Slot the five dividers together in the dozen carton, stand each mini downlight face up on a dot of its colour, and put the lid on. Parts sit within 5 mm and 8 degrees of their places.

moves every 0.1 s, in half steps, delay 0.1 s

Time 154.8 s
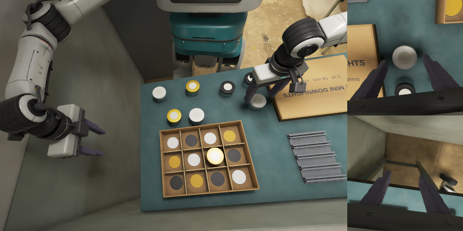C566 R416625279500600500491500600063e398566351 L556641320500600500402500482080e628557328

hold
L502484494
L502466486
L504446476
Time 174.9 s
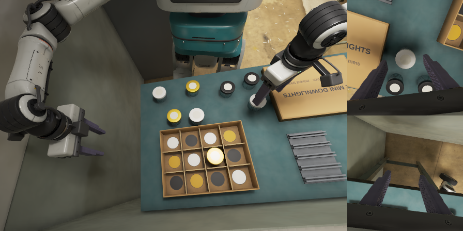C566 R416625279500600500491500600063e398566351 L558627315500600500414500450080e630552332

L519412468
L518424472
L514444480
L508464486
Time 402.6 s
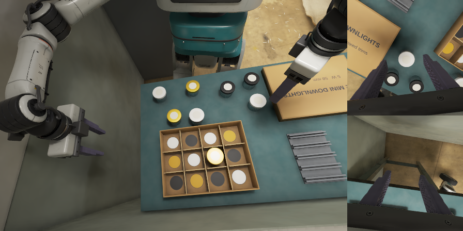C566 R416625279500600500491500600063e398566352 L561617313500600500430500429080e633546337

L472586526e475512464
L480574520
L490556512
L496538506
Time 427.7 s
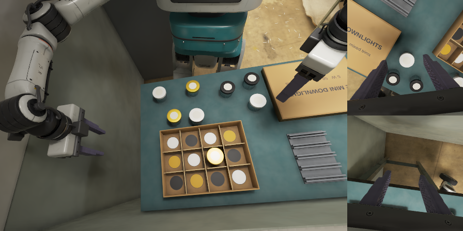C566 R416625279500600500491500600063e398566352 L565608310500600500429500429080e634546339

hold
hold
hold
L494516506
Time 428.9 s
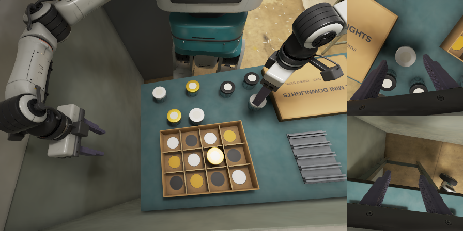C566 R416625279500600500491500600063e398566352 L556634319501600500429501429080e628548331

L494538506
L498520502
hold
hold
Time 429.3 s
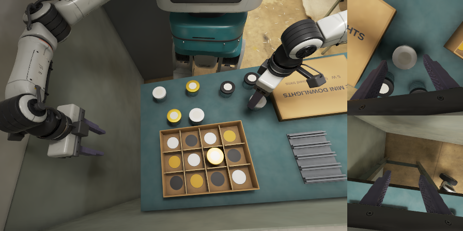C566 R416625279500600500491500600063e398566351 L555641320500600500430500429080e626551327

hold
L504484496
L510466490
L518446484
L522430478
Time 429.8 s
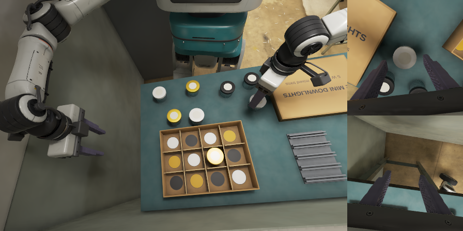C566 R416625279500600500491500600063e398566351 L556637319500600500430500429080e628550329

L526414474e521482534
L530406471e519480534
L528412474
L524426478
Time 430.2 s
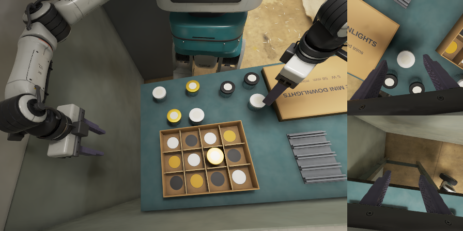C566 R416625279500600500491500600063e398566351 L561619313499600500430500429080e633547337

L518446482
L512464488
L506482494
hold
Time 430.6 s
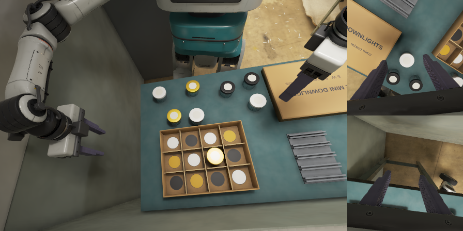C566 R416625279500600500491500600063e398566352 L565606310499600500430500429080e634546340

hold
hold
L494516506
L486534512
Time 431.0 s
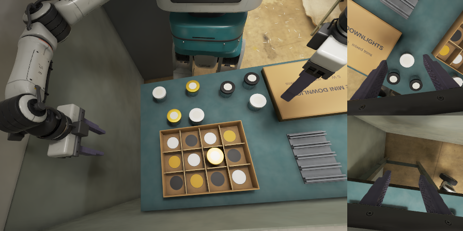C566 R416625279500600500491500600063e398566352 L565606309500600500430500429080e634545339

L478554520
L472570526e488502482
L471584533e484504476
L469590533e479508468
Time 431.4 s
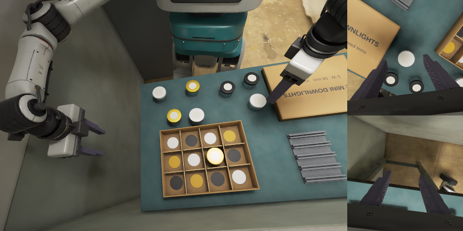C566 R416625279500600500491500600063e398566352 L560619314500600500430500429080e632546337

L472586526
L480574520
L488556512
L496538504
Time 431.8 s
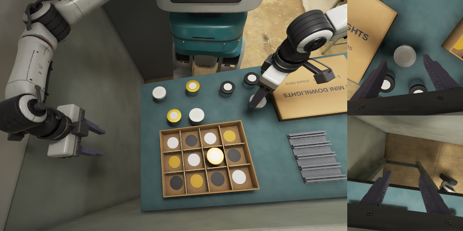C566 R416625279500600500491500600063e398566351 L555637320500600500430501429080e627549329

L500520500
L500506500
hold
L500500500500502500500
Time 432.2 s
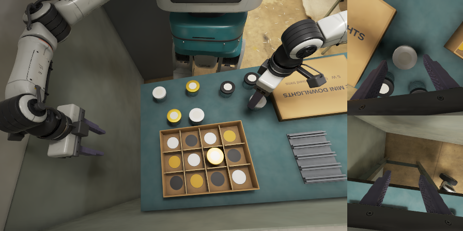C566 R416625279500600500491500600063e398566351 L555641320500600500430500429080e626551327

hold
hold
L504484496
L510466490
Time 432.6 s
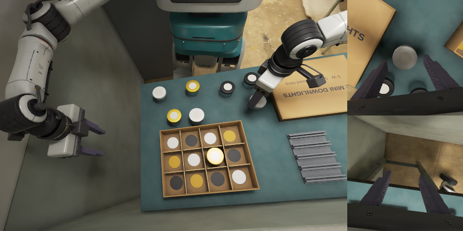C566 R416625279500600500491500600063e398566352 L555641320500600500429500429080e626551327

L516446484
L522430478e523482534
L526414474e523480536
L528406472e519484532
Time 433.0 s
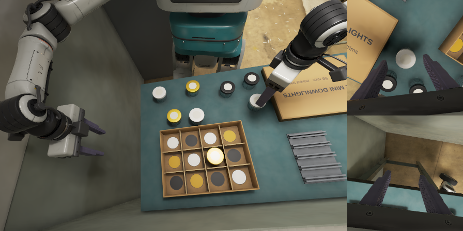C566 R416625279500600500491500600063e398566352 L559627316500600500429500429080e631549333

L528412474e512486526
L524426478
L518444482
L512464488
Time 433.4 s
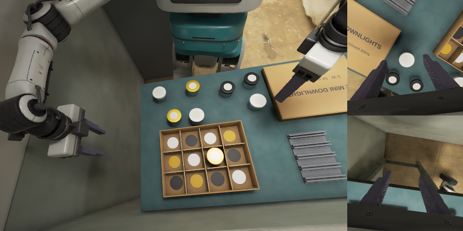C566 R416625279500600500491500600063e398566352 L564609310499600500429500429080e634546339

L506482494
hold
hold
hold
hold
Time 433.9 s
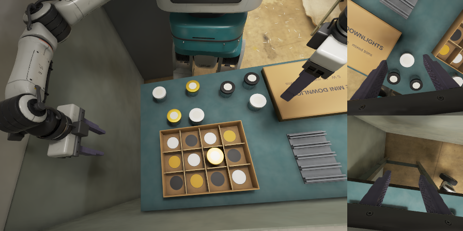C566 R416625279500600500491500600063e398566351 L565606309500600500429500429080e634545340

L494516506
L488534512
L480554520
L472570526
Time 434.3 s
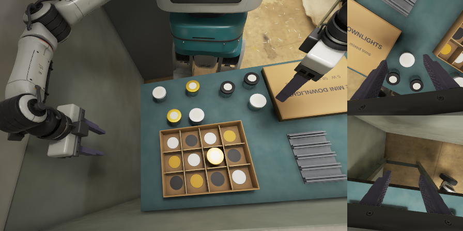C566 R416625279500600500491500600063e398566351 L564611311500600500429500429080e634546339

L469584531e480502472
L469592531
L472586526
L480574520
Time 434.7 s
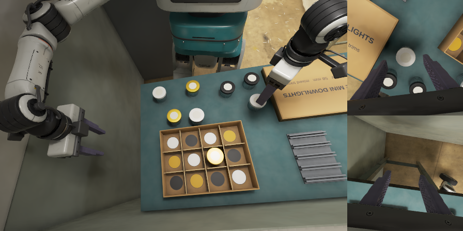C566 R416625279500600500491500600063e398566351 L557630318501600500429501429080e630547333

L488556510
L494538504
L498520502
hold
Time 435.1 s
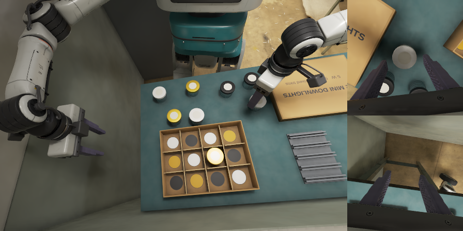C566 R416625279500600500491500600063e398566351 L555641320500600500429500429080e626550327

hold
hold
hold
L506484494
L510466490
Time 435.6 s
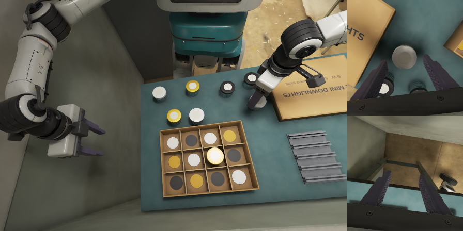C566 R416625279500600500491500600063e398566352 L555641320500600500429500429080e626551327

L516446484
L522430478
L528414474
L530406471
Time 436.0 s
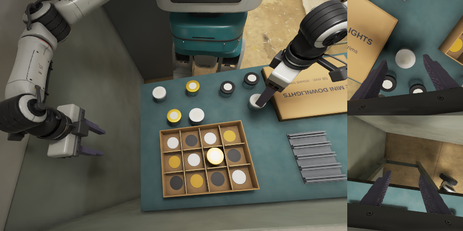C566 R416625279500600500491500600063e398566352 L559627316500600500429500429080e631549333

L528412474
L524426478
L518446482e502486510
L510464488e498484506
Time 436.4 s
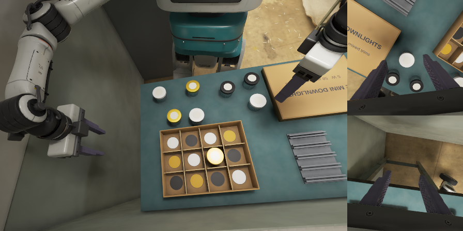C566 R416625279500600500491500600063e398566352 L564609310499600500429500429080e634547338

L504482494
hold
hold
hold
L494514506
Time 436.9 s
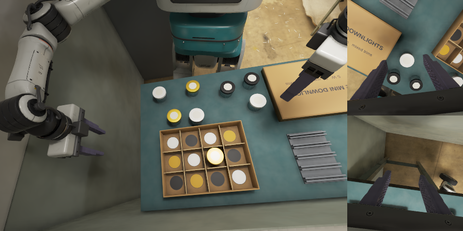C566 R416625279500600500491500600063e398566351 L565606309500600500429500429080e634545339

L488532512
L480554520
L474572526500498500500
L471586531
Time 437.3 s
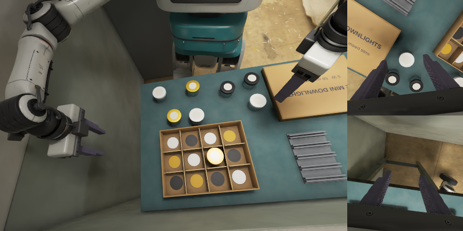C566 R416625279500600500491500600063e398566351 L563612312500600500429500429080e633546338

L469590533e479508468
L472586526e477510466
L480574518e479512470
L490556512
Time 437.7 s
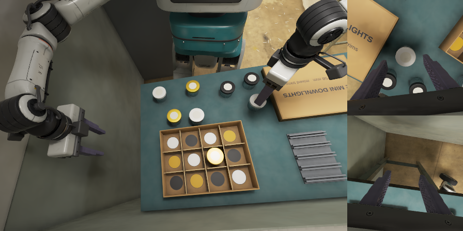C566 R416625279500600500491500600063e398566351 L557632318501600500430501429080e629549330

L494538506
L498520502
hold
hold
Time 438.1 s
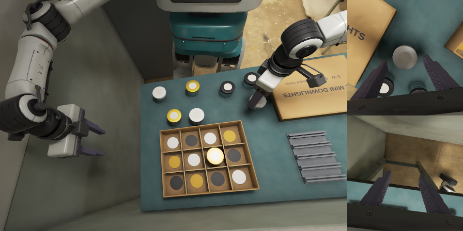C566 R416625279500600500491500600063e398566352 L555641320500600500430500429080e626551327

hold
L504484494
L510466490
L516446484
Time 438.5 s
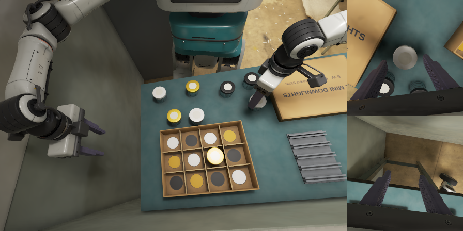C566 R416625279500600500491500600063e398566352 L555640319500600500430500429080e627551328

L522430478
L528414474
L530406471e519480534
L526412474
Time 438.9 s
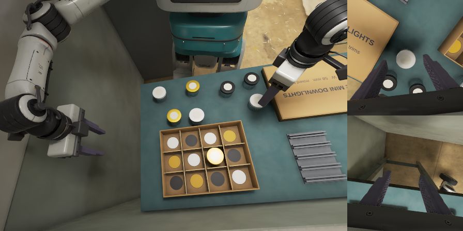C566 R416625279500600500491500600063e398566352 L560625315500600500430500429080e632549335

L522426478
L518446484
L512464488
L506482494
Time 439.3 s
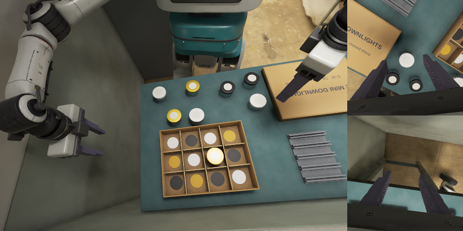C566 R416625279500600500491500600063e398566352 L565608310500600500430500429080e634546339

L502494498
hold
hold
L494516504
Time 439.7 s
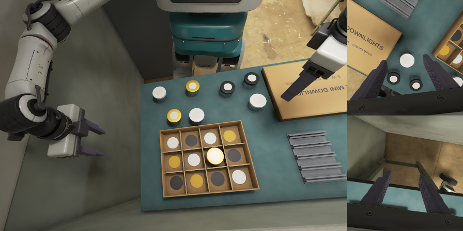C566 R416625279500600500491500600063e398566352 L566606309500600500430500429080e634546339

L488534512
L480554520
L472570526e492504484
L469584531e486504476
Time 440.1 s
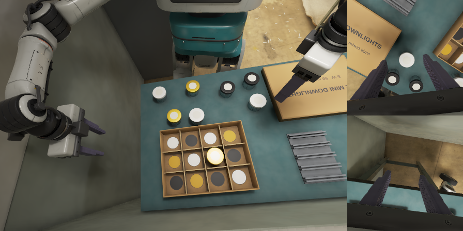C566 R416625279500600500491500600063e398566351 L563613312500600500430500429080e633547338

L467592533e479510466
L472586528e475514464
L480574520e479514470
L488556510
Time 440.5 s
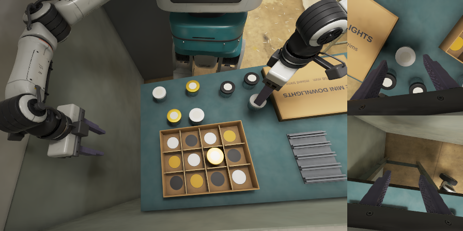C566 R416625279500600500491500600063e398566351 L556632318501600500430501429080e628548330

L494538504
L498520502
hold
hold
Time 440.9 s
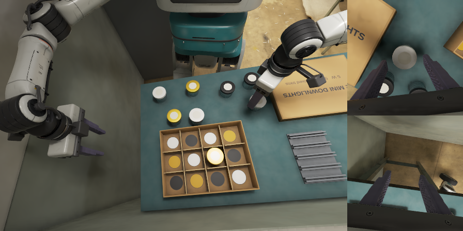C566 R416625279500600500491500600063e398566351 L555641320500600500430500429080e626551327

hold
L504484494
L510466490
L518446484
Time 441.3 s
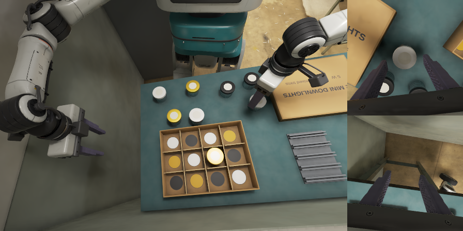C566 R416625279500600500491500600063e398566351 L555638319500600500430500429080e627551328

L522430478
L526416474e525482536
L530406471e521482534
L528412474e514486526
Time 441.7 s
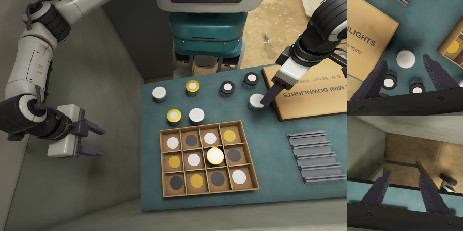C566 R416625279500600500491500600063e398566352 L561622314500600500430500429080e632548335

L524426478e508490516
L518444482e502486510
L512464488
L506482494
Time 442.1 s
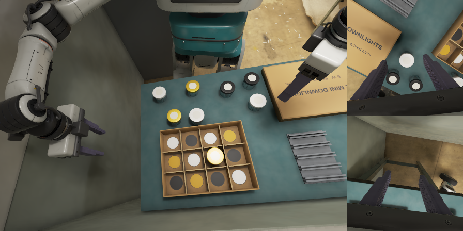C566 R416625279500600500491500600063e398566352 L565607310500600500430500429080e634546339

hold
hold
hold
L494516506
L486534512
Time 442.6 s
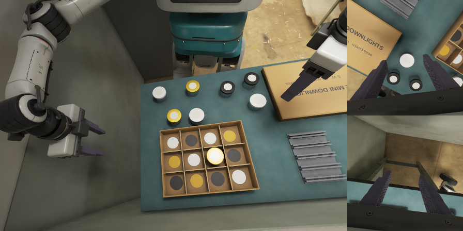C566 R416625279500600500491500600063e398566352 L566606309500600500430500429080e634545340

L478554520
L472570526
L471584531
L469592533e479508468
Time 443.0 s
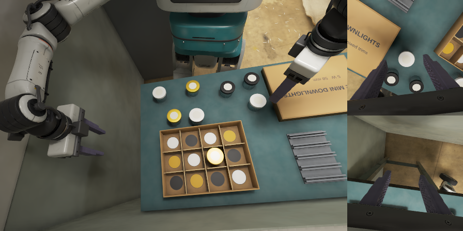C566 R416625279500600500491500600063e398566352 L561617313501600500430501429080e632546336

L472586526498502502500e477508468
L480574518
L488556512
L496538506
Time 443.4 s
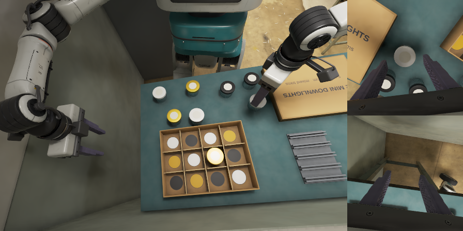C566 R416625279500600500491500600063e398566351 L555636319500600499429500429080e627549329

L498520502
hold
hold
hold
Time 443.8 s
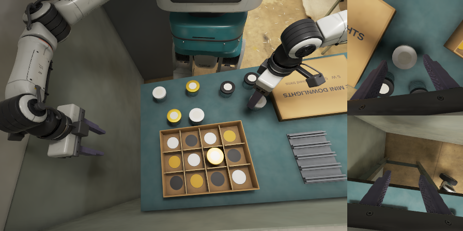C566 R416625279500600500491500600063e398566352 L555641320500600499429499429080e626551327

hold
L506484494
L510466490
L516448484
L522430478
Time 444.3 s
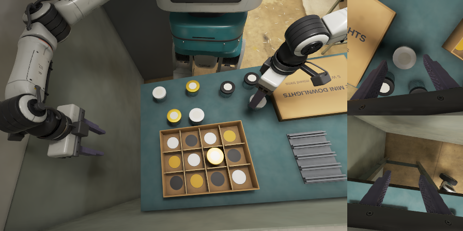C566 R416625279500600500491500600063e398566352 L556637319500600499429499429080e628550329

L528414474e521484536
L530406471e517480534
L528412474e510482526
L524424478
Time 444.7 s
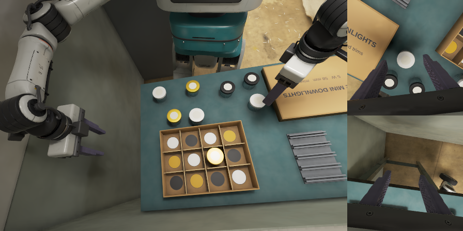C566 R416625279500600500491500600063e398566352 L561619313499600499429499429080e633547337

L518444484
L512464490
L506482494
hold
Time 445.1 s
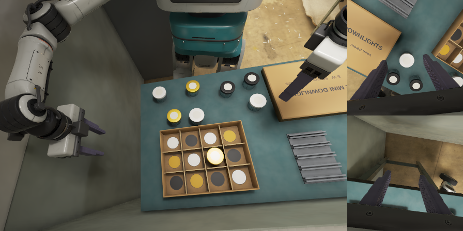C566 R416625279500600500491500600063e398566352 L565606310499600499429499429080e634546340

hold
hold
hold
L494516506
L486534512
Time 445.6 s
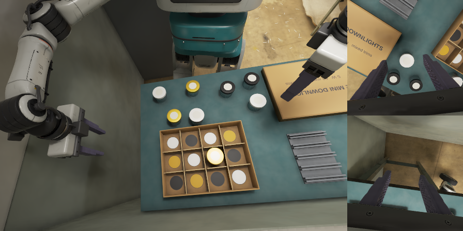C566 R416625279500600500491500600063e398566351 L566606309500600499429499429080e634545340

L478554520
L474570526
L471584531502500500500e482504472
L469592533e473506464
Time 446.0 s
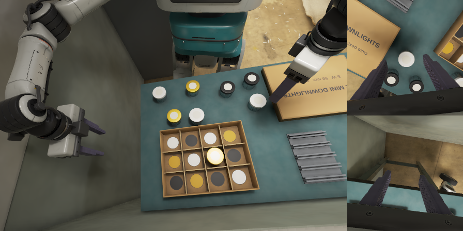C566 R416625279500600500491500600063e398566351 L561617313500600499429500429080e633547337

L472586526e477508466
L480574520
L488556510
L494538506
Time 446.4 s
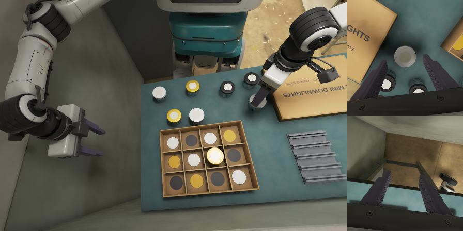C566 R416625279500600500491500600063e398566351 L556636319501600500429501429080e627548329

L498520502
L500506500
hold
hold
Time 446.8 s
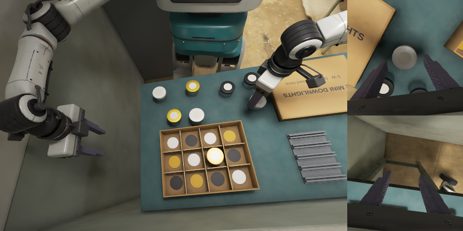C566 R416625279500600500491500600063e398566351 L555641320500600500429500429080e626550327

L504484496
L510466490
L516446482
L522430478
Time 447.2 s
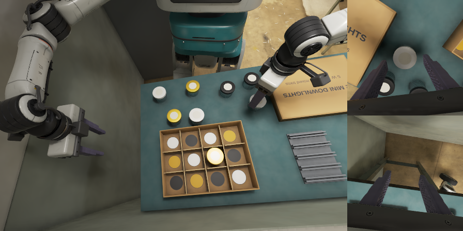C566 R416625279500600500491500600063e398566352 L556637319500600500429500429080e628550329

L528414474
L530406471e519482534
L528412474e510480526
L524424478e506484518
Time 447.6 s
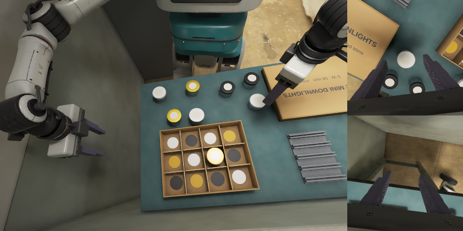C566 R416625279500600500491500600063e398566352 L561619313499600500429500429080e633547337

L516444482
L512464488
L506482494
hold
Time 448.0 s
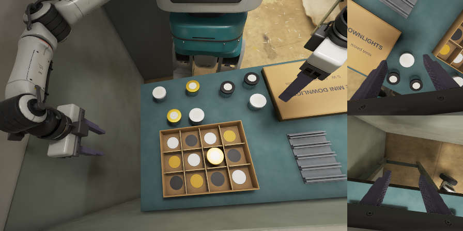C566 R416625279500600500491500600063e398566352 L565606310500600500429500429080e634545340

hold
hold
L494516506
L488534512
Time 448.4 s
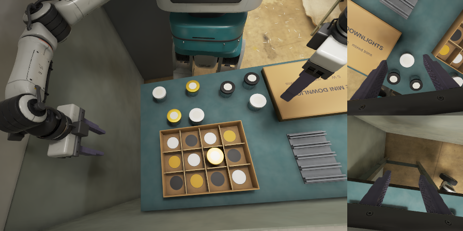C566 R416625279500600500491500600063e398566351 L565606309500600500429500429080e634545340

L480554520
L472570526
L469584531e484504474
L469592533500498500500
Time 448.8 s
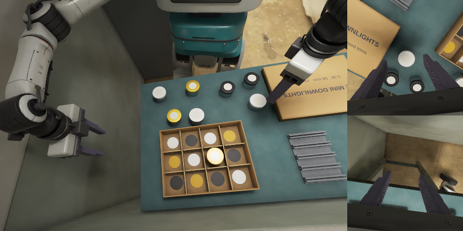C566 R416625279500600500491500600063e398566351 L560619314500600500429501429080e632546336

L474586526
L480574518
L488556510
L494538506
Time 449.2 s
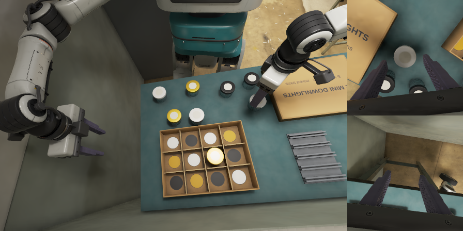C566 R416625279500600500491500600063e398566351 L555637319501600501430501429080e627549329

L498520502
hold
L500500500
hold
L502496500
